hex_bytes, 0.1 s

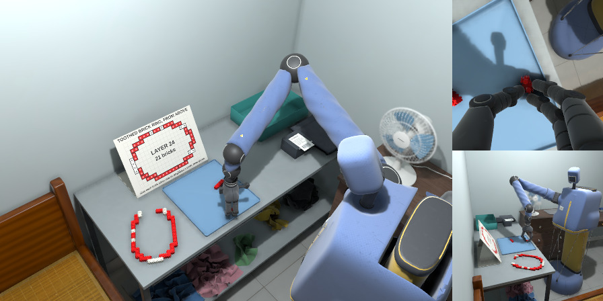R 65 1513 1196, 1 100 0, 20 0 -98, 8, tips 0 -17 177, 15 18 178, -15 9 177. Base. Camera 2320, 2 69 72, 100 -3 0

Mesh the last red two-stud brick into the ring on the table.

8007FF7D6800800800FFF800800800800800800800800800800800800
